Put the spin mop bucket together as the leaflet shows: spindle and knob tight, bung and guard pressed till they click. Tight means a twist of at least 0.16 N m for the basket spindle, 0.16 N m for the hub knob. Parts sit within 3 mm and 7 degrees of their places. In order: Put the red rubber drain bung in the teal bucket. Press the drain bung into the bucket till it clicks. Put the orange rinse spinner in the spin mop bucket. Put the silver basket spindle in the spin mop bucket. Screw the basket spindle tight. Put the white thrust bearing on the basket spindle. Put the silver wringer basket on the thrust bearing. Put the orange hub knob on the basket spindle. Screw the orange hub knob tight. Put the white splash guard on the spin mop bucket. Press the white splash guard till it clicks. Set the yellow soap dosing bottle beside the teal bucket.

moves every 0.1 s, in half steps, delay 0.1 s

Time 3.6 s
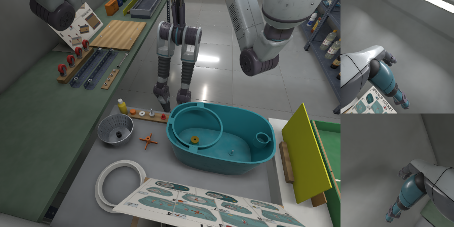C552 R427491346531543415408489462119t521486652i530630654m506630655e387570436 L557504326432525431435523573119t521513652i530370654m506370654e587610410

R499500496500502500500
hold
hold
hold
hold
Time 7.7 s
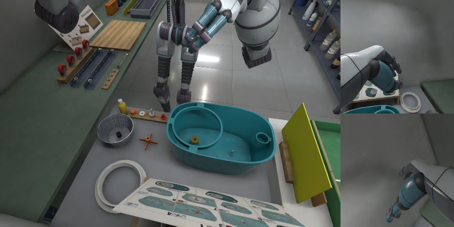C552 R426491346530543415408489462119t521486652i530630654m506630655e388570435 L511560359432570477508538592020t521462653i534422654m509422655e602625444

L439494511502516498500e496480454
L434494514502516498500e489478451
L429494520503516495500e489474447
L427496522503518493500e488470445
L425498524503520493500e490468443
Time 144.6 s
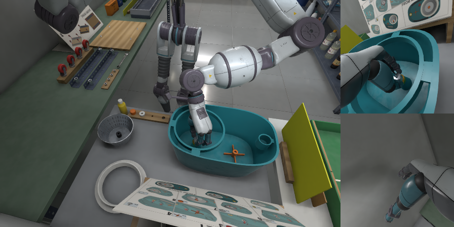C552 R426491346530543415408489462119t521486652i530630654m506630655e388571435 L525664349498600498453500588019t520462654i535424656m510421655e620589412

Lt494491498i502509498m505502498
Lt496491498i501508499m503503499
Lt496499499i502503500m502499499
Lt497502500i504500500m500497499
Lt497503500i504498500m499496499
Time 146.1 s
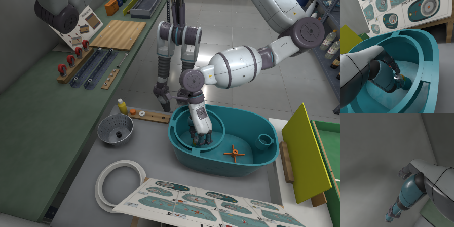C552 R426491346530543415408489462119t521486652i530630654m506630655e388571435 L525664349498600498453500588018t527461653i529420655m504426654e620589412

Lt495493499i503507499m503500499
Lt494493498i504508499m504500499
Lt493492498i504509499m505500499
Lt493492498i503509499m506501499
Lt493491498i502509498m506501498
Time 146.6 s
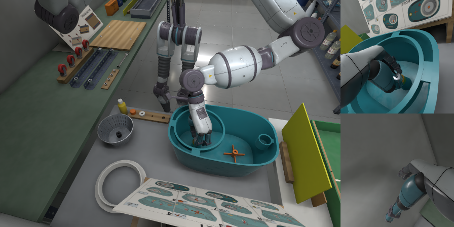C552 R426491346530543415408489462119t521486652i530630654m506630655e388571435 L525664349498600498453500588019t520462653i535424656m510421655e620589412

Lt495490498i501509498
Lt496498500i502503500m502499499
Lt497501500i504501500m500498500
Lt497503500i505499500m499496500
Lt500503500i503497500m497498500
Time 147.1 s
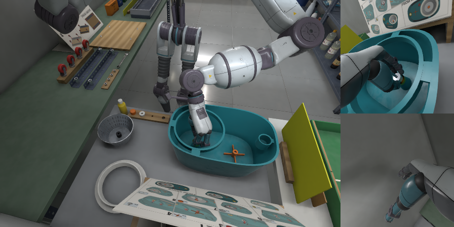C552 R426491346530543415408489462119t521486652i530630654m506630655e388571435 L525664349498600499453500588019t512462654i541429655m515417654e620589412

Lt506504500i497493500m493501500
Lt513502500i492490500m489506500
Lt515501500i489490500m488508500
Lt511498499i491494500m492508499
Lt505495499i494501500m498507499
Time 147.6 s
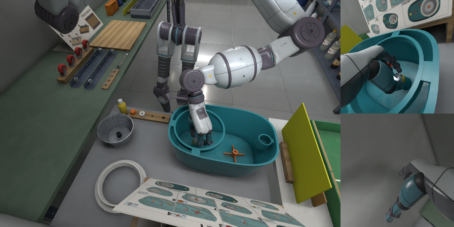C552 R426491346530543415408489462119t521486652i530630654m506630655e388571435 L525664349498600498453500588026t525466654i533418655m502422655e620589412

Lt500491499i497506499m503506499
Lt499490499i498508499m504506499
Lt497493499i499506499m503503499
Lt496494498i501506499m503501499
Lt495494498i502507499m503500499
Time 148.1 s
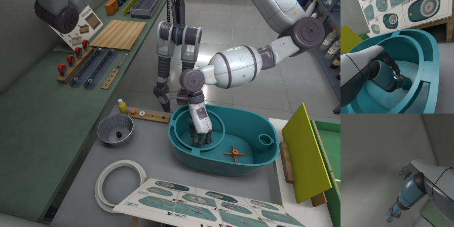C552 R426491346530543415408489462119t521486652i530630654m506630655e388571435 L525664349498600498453500588018t527461653i529420655m504426654e620589412

Lt493493498i504508499m504500499
Lt492493499i504509499m505500499
Lt492492498i504509498m506500498
Lt493491498i503509498m506501498
Lt494490498i502509498m505502498
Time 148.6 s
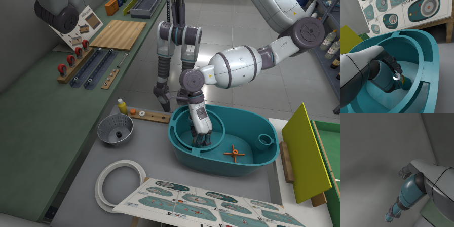C552 R426491346530543415408489462119t521486652i530630654m506630655e388571435 L525664349498600498453500588019t517462653i537426655m513420654e620589412

Li500508499
Lt497500500i502502500m501499500
Lt497503500i504499500m499496500
Lt499504500i504498500m498497500
Lt504504500i500494500m494499500
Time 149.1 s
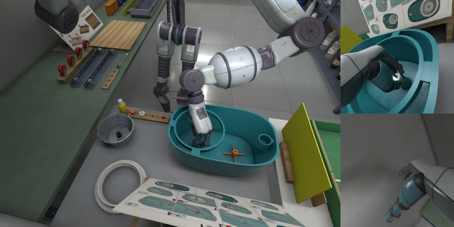C552 R426491346530543415408489462119t521486652i530630654m506630655e388571435 L525664349498600499453500588021t511463653i542428655m515416654e620589412

Lt511503500i494491500m490504500
Lt515501500i490489500m488508500
Lt513499499i490493500m491509499
Lt507496499i493498500m496507499
Lt502492499i496504500m501506499
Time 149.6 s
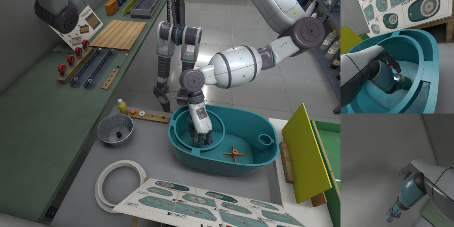C552 R426491346530543415408489462119t521486652i530630654m506630655e388571435 L525664349498600498453500588024t527465653i532417655m501424654e620589412

Lt499490499i498507499m504506499
Lt497492499i499507499m504503499
Lt496494499i500506499m503502499
Lt495494499i501506499m503501499
Lt494494498i503507499m503500499
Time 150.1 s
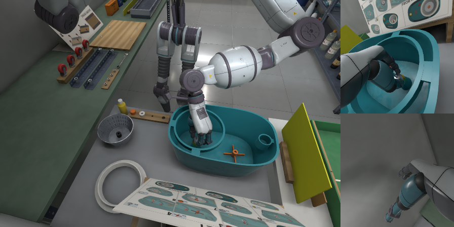C552 R426491346530543415408489462119t521486652i530630654m506630655e388571435 L525664349498600498453500588018t527461653i530420655m505425654e620589412

Lt493493498i504508499m504500499
Lt492492498i504509499m505500499
Lt492492498i503510498m506501498
Lt493491498i502509498m505502498
Lt495490498i501509498m503503498
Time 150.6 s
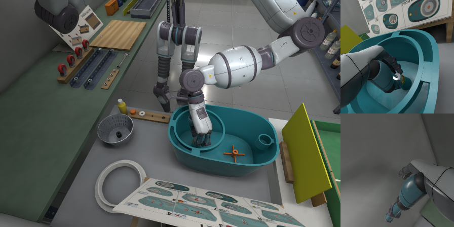C552 R426491346530543415408489462119t521486652i530630654m506630655e388571435 L525664349498600498453500588018t516462653i537427655m514419654e620589412

Lt496498500i502503500m502500500
Lt496502500i504500500m501497499
Lt497503500i505499500m499496499
Lt501504500i502496500m496498500
Lt508504500i496492500m491502500
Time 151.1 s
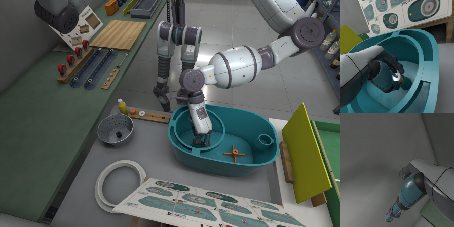C552 R426491346530543415408489462119t521486652i530630654m506630655e388571435 L525664349498600499453500588022t511464653i543428655m514415654e620589412

Lt514502500i491490500m488506500
Lt515500500i489491500m489509500
Lt510497500i492496500
Lt504494499i495502500m500507500
Lt500490499i497506500m504506499
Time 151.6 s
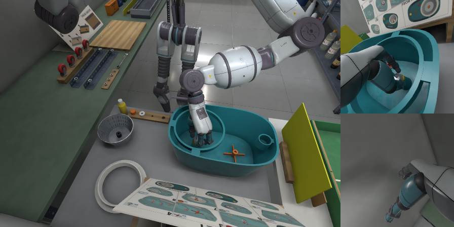C552 R426491346530543415408489462119t521486652i530630654m506630655e388571435 L525664349498600498453500588024t528464653i531417655m500424654e620589412

Lt498490498i498507499m504506498
Lt497493499i500506499m503502499
Lt496494498m502501499
Lt494494498i503507499m503500499
Lt493493498i503508499m504500499
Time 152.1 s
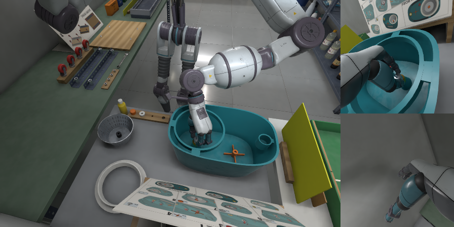C552 R426491346530543415408489462119t521486652i530630654m506630655e388571435 L525664349498600498453500588018t527461653i530420656m505425654e620589412

Lt492493499i504509499m505500499
Lt492492498i504509498m506500498
L500502500t493491498i503509498m506501498
Lt494490498i501509498
Lm502503499
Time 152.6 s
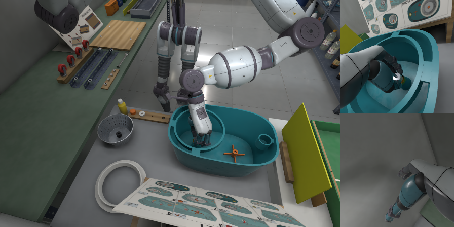C552 R426491346530543415408489462119t521486652i530630654m506630655e388571435 L525664349498600498453500588018t515461653i538428655m515419654e620589412

Lt496500500i503501500m501498500
Lt497503499i505499500m500496499
Lt499504499i504497500m498497499
Lt505504500i499494500m493500500
Lt512503500i493490500m489505500
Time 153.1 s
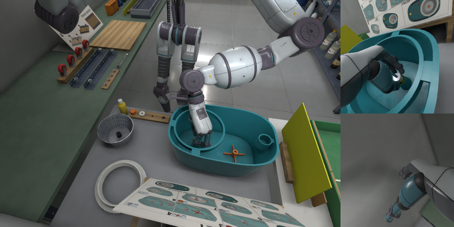C552 R426491346530543415408489462119t521486652i530630654m506630655e388571435 L525664349498600499453500588022t511464653i543427655m514415654e620589412

Lt516501500i489490500m488508500
Lt512498500i491493500m492508500
Lt506495500i494499500m497507500
Lt501492499i497505499m502506499
Lt499490499i498508500m504506499
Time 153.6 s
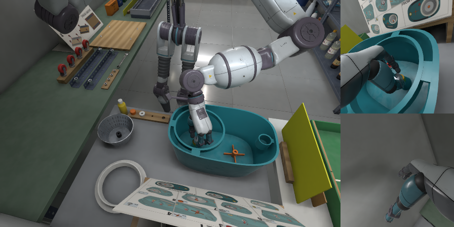C552 R426491346530543415408489462119t521486652i530630654m506630655e388571435 L525664349498600499453500588019t528462653i530418655m502426654e620589412

Lt497493499i499507499m503503499
Lt496494499i500506499m503502499
Lt495494498i502506499m503501499
Lt494493498i503507499m504500499
Lt493493498i504508499m505500499
